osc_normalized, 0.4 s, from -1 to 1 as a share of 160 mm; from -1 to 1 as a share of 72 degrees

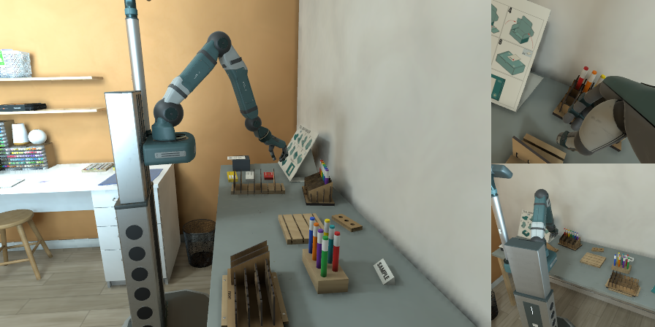R 553 137 178, 10 37 -92, 97 -26 0, 14, tips 15 32 125, 21 61 125, 4 61 125. Base. Camera 110 -1238 534, 19 95 -26, 98 -21 -2

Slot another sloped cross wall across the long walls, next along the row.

[-0.011, 0.259, -0.241, -0.003, 0.001, 0.057, 0.70, 0.000, 0.000, 0.000, 0.000, 0.000, 0.000, 0.000, 0.000, 0.000, 0.000, 0.000, 0.000]
